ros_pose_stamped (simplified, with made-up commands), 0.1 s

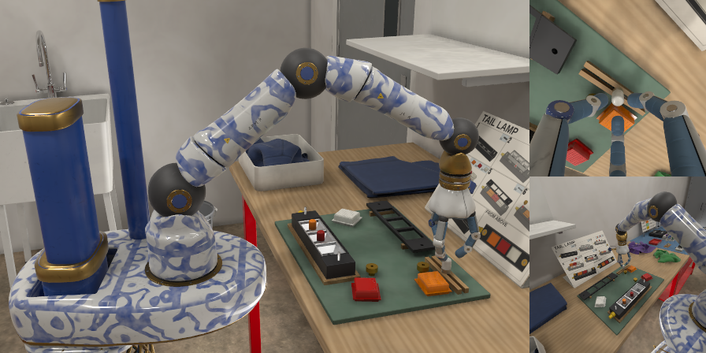R 614 28 76, 0 0 -100, 34 -94 0, 29, tips 0 -23 147, 20 12 146, -19 11 146. Base. Camera 243 -1056 676, -1 93 -36, 100 0 -3
pose: {position: {x: 0.6145, y: 0.0277, z: 0.0758}, orientation: {x: -0.985, y: -0.175, z: 0.000, w: 0.001}}
gripper: {position: 0.0292}
thumb: {thumb_x: 0.0000, thumb_y: -0.0228, thumb_z: 0.1467}
index: {index_x: 0.0199, index_y: 0.0115, index_z: 0.1464}
middle: {middle_x: -0.0190, middle_y: 0.0110, middle_z: 0.1461}
base: {forward: 0.0000, left: 0.0000, turn_left: 0.000}

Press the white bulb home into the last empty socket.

pose: {position: {x: 0.6150, y: 0.0287, z: 0.0605}, orientation: {x: -0.985, y: -0.175, z: 0.000, w: -0.002}}
gripper: {position: 0.0296}
thumb: {thumb_x: 0.0000, thumb_y: -0.0230, thumb_z: 0.1468}
index: {index_x: 0.0200, index_y: 0.0117, index_z: 0.1463}
middle: {middle_x: -0.0193, middle_y: 0.0111, middle_z: 0.1462}
base: {forward: 0.0001, left: 0.0000, turn_left: 0.000}
